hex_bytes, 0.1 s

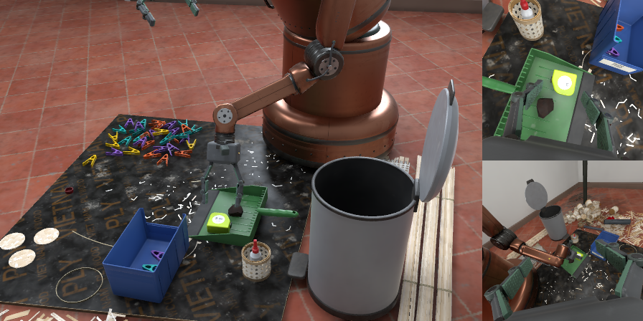R -216 454 1461, 48 54 -69, -82 -1 -58, 138. L -103 953 1202, -10 89 -45, -98 0 21, 92. Camera 1055, -2 56 83, 100 4 0

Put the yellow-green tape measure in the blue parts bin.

8008008008008008000007FA80684D800800800555
